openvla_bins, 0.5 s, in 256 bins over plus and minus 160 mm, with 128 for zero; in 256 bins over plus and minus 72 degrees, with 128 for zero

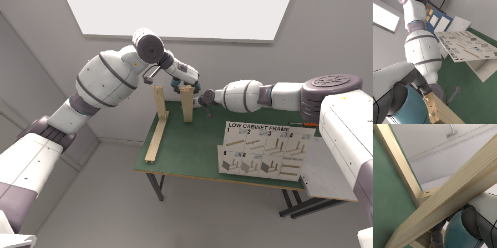R 13 -103 943, -7 14 99, -99 -10 -5, 0, tips 24 48 132, 28 66 135, 9 55 81. L 2 -154 615, 3 29 96, -100 -3 4, 34, tips 22 -22 153, 22 -95 155, 8 -56 78. Base. Head 2 46. Camera 1539, 0 -70 -72

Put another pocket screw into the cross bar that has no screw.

128 128 131 128 128 128 0 128 128 128 128 128 128 128 128 128 128 128 128 128 128 128 40 128 128 128 128 128 128 128 128 128 128 128 128 128 128
